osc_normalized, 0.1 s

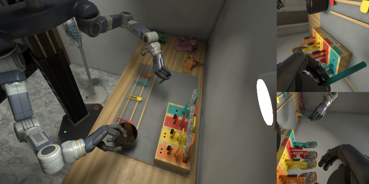R 625 -95 252, 72 51 -47, -37 86 35, 34, tips 15 22 124, 23 71 125, 6 71 125, -10 41 66, -21 39 60. L 527 376 198, 71 35 -62, -34 93 14, 6, tips 15 -36 125, 23 -57 125, 5 -57 125, -10 -40 66, -22 -39 60. Base. Camera 815 -242 850, -40 49 -78, 75 66 4

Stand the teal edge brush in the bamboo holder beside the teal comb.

[0.000, 0.000, 0.000, 0.000, 0.000, 0.000, 0.29, 0.000, 0.000, 0.000, 0.000, 0.000, 0.000, 0.000, 0.000, 0.000, 0.000, 0.000, 0.000, 0.000, 0.000, 0.000, 0.128, -0.104, 0.006, 0.071, -0.130, -0.017, 1.00, 0.000, 0.000, 0.000, 0.000, 0.000, 0.000, 0.000, 0.000, 0.000, 0.000, 0.000, 0.000, 0.000, 0.000, 0.000, 0.000, 0.000, 0.000]
